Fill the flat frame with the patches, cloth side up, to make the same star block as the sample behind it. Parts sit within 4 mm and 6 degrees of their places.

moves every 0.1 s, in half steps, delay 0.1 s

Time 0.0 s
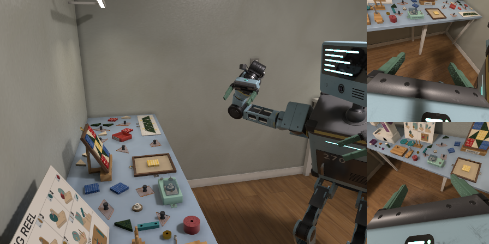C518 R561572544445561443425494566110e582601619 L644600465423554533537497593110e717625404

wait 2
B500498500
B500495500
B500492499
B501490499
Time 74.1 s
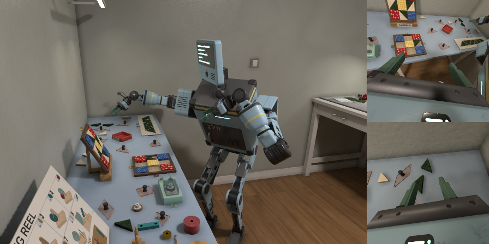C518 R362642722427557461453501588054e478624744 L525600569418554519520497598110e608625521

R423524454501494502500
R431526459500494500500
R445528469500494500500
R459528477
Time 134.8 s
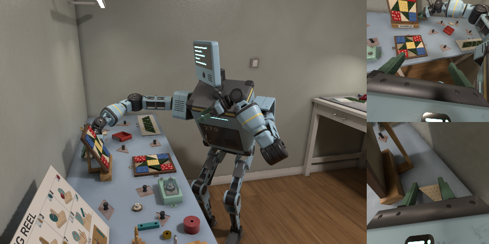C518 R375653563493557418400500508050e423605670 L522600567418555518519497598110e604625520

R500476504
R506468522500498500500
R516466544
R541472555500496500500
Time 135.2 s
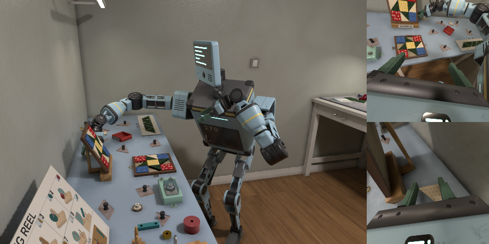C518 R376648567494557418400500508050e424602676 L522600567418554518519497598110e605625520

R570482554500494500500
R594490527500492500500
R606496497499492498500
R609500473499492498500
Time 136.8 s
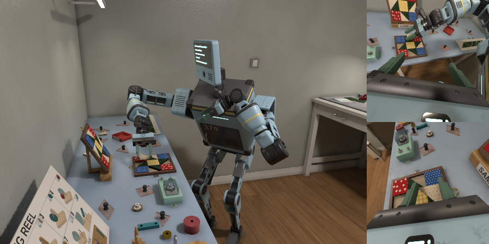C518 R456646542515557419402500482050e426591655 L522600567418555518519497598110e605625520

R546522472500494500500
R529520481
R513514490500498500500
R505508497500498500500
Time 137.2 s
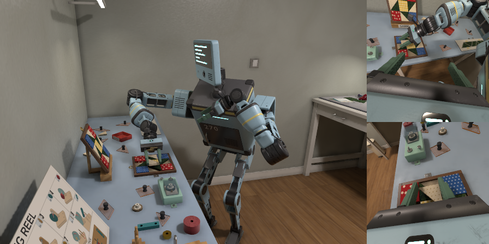C518 R465650536518557420402500478050e426595648 L522600567418555518519497598110e605625520

hold
hold
hold
R499500489
R500502479
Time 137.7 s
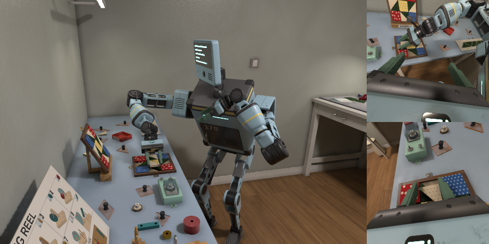C518 R466650536519557420403500477050e427595647 L522600567418554518519497598110e605625520

R501504474
R501502474500502500500
R502502483
R500504491
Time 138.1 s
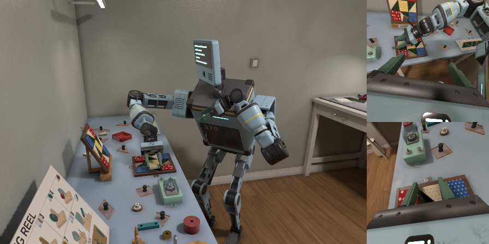C518 R466651530519557420403500478050e428595642 L522600567418555518519497598110e605625520

R500506496
R499506498
R500506500
R500506500
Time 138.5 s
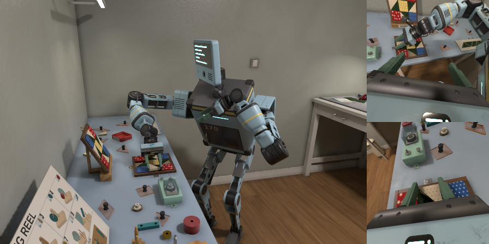C518 R466652529518557420402500478050e428596641 L522600567418554518519497598110e605625520

R500506500
R500504500
hold
hold
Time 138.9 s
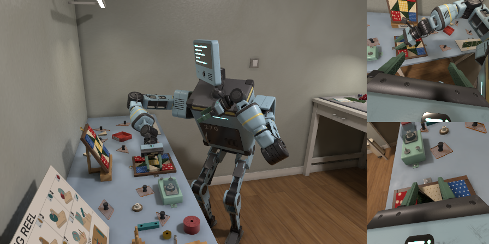C518 R466653529518557420402500478050e428597641 L522600567418554518519497598110e605625520

R500500500500500500512
hold
hold
hold
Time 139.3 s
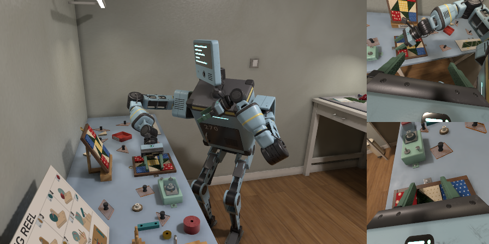C518 R466653529518557420402500478062e428597641 L522600567418554518519497598110e605625520

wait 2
R499488503
R496476505
R481468515
R467466530
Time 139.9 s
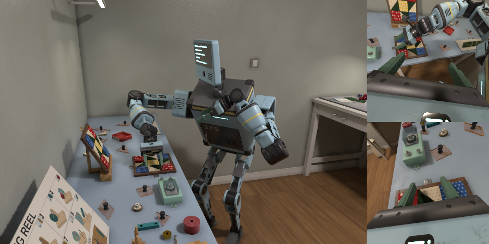C518 R464649531518557420402500478062e428592643 L522600567418554518519497598110e605625520

R445472550
R431482560500500500503
R426488560e494478575
R431494557498502501500e486528580
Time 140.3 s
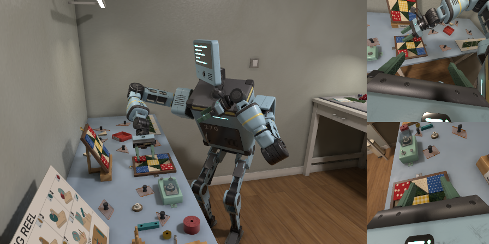C518 R450644543519557420403500478065e427584658 L522600567418554518519497598110e605625520

R431502560e483556588
R422502565
R418500565500498500503
R416500566
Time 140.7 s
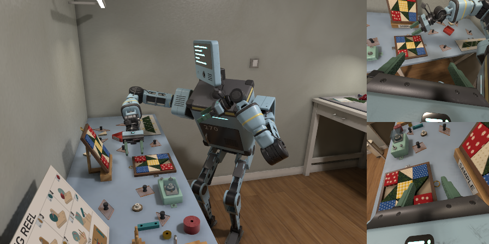C518 R434644557519556419402500478068e424596677 L522600567418554518519497598110e605625520

R415500565501500502500
R413500561
R410500560
R406502558
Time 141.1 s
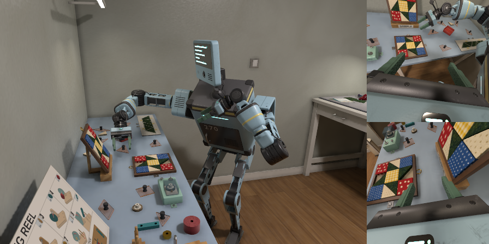C518 R415644571519557420403500478068e426602689 L522600567418554518519497598110e605625520

R405500552500500500503
R403502548
R400502543
R398504535501500502500
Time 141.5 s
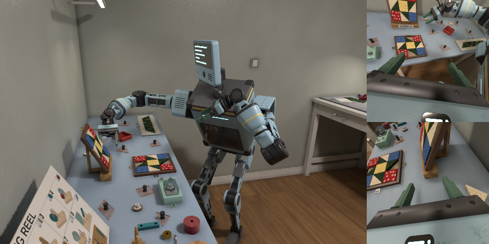C518 R394644582519556420403501477071e426604690 L522600567418554518519497598110e605625520

R398508523
R403512512e486510432
R416518502
R434526496
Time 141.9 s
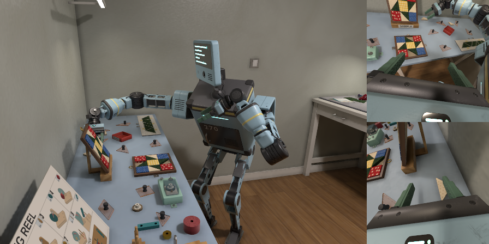C518 R373647585520556420403501477071e423605676 L522600567418555518519497598110e605625520

R456524495
R477520497
R488512500
R495506499
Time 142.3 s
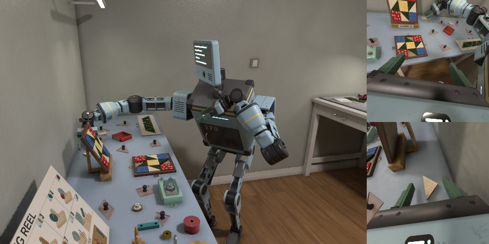C518 R367651585519556420403501477071e423608666 L522600567418555518519497598110e605625520

hold
R500500500
hold
R502502499
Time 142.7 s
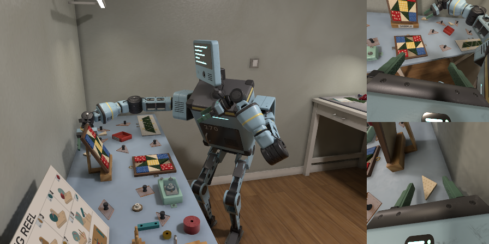C518 R367651585519557420403500477071e423608666 L522600567418554518519497598110e605625520

R507506492500498500500
R509510488500496500500
R509514488
R506516494501498502500
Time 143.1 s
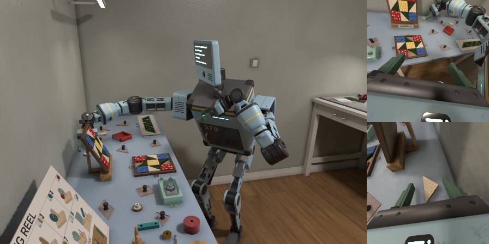C518 R369653583520557420403500476071e423609665 L522600567418554518519497598110e605625520

R503518498
R502514499
R500508500
R500504500
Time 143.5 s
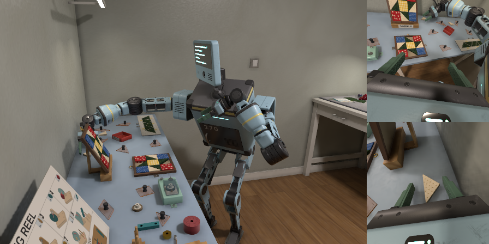C518 R369656582520557420403500475071e423610665 L522600567418555518519497598110e605625520

hold
hold
R500500500500500500462
hold
hold
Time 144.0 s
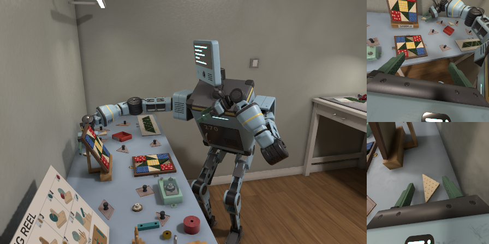C518 R369656582520557420403500475057e423610665 L522600567418554518519497598110e605625520

hold
hold
hold
hold
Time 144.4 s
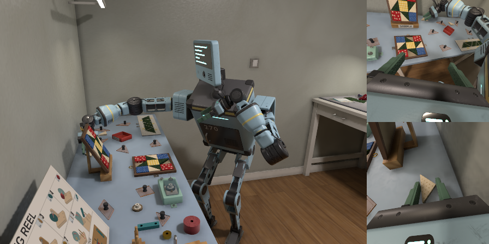C518 R369656582520557420403500475037e423610665 L522600567418554518519497598110e605625520

hold
R500488500500500500495
R503474501
R515462503500502500504
R531456506499506498500
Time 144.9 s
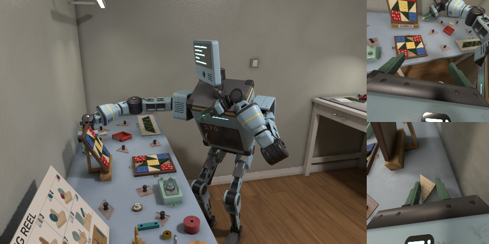C518 R370653582520557420403500475037e423607668 L522600567418554518519497598110e605625520

R549462509499510498500
R564472507500510500500
R574482504500512500500
R586490497500516500500
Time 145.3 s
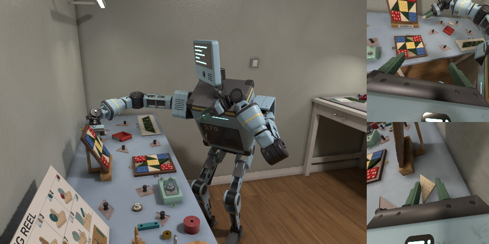C518 R381645584514557419401500483036e425603687 L522600567418554518519497598110e605625520

R594494490499518498500
R591496483499518498500
R585500479499518498500
R578500476499518498500
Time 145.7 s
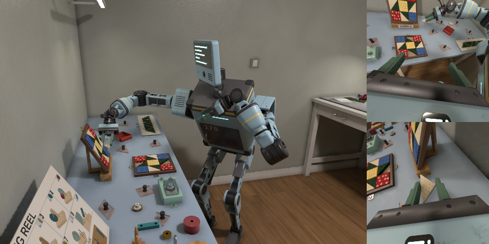C518 R399644581502557418400500497036e429604698 L522600567418554518519497598110e605625520

R569500475499518498500
R564500475502518499500
R560502473502518499500e493496483 Le498500501
R558502472502518499500e489494472
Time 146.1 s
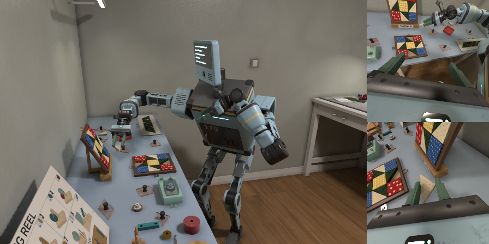C518 R414644576491557418401500511036e428604696 L522600567418555518519497598110e605625520

R557502470502518499500e486492464
R558500465500522500500e485490449 Le498502501
R564506459500526500500
R569506456499528498500
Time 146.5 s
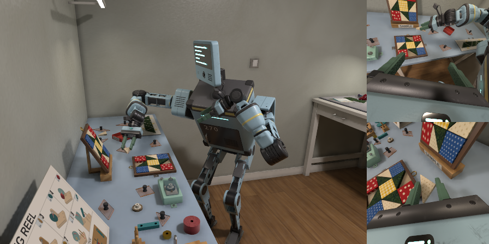C518 R427645569478557421404499526036e425601685 L522600567418555518519497598110e605626520

R568510454500530500500
R560516459500528500500
R547520469500524500500
R532520479500518500500
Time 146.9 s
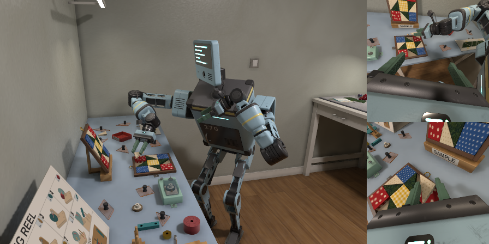C518 R441647559462556427411500546036e424599662 L522600567418555518519497598110e605626520

R518516487500510500500
R508512493500506500500
hold
R500502500
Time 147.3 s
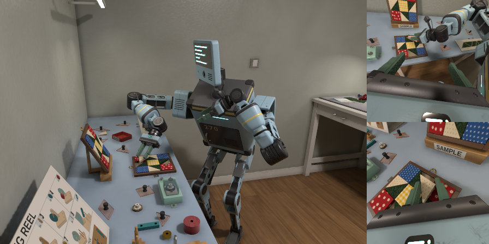C518 R445650557456556430415500552036e424600655 L522600567418555518519497598110e605626520

hold
hold
R492502491
R485502481501502497500
R484502479
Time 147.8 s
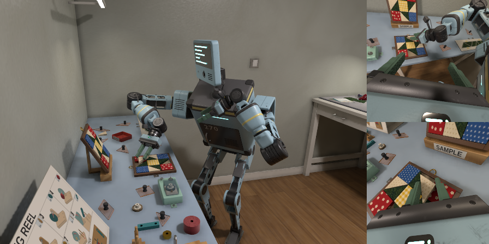C518 R443651555456557430415500553036e424599654 L522600567418555518519497598110e605626520

R485502481
R489502485
R495502491
R498504497
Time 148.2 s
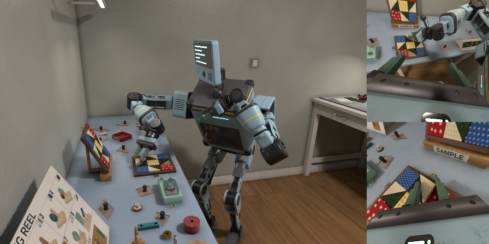C518 R441651551456557430415500553036e425599653 L522600567418555518519497598110e605626520

R500506500
R500508500
R500508500
R500506500
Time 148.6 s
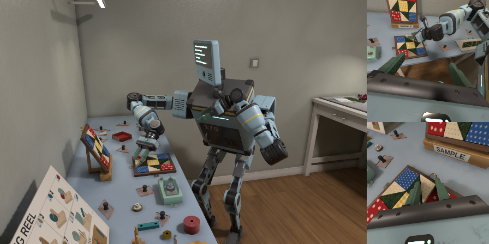C518 R441652551457557430415501553036e425600652 L522600567418554518519497598110e605626520

hold
hold
hold
R498500501501502502511
hold
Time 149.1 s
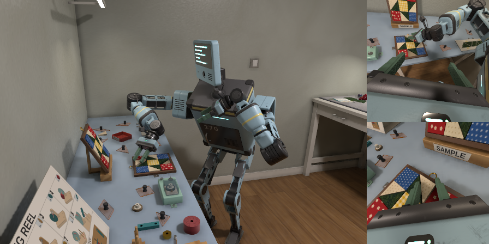C518 R441653551456557431416500554042e425600652 L522600567418554518519497598110e605626520

R500500500500500500500
hold
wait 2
R500488500
R498476504
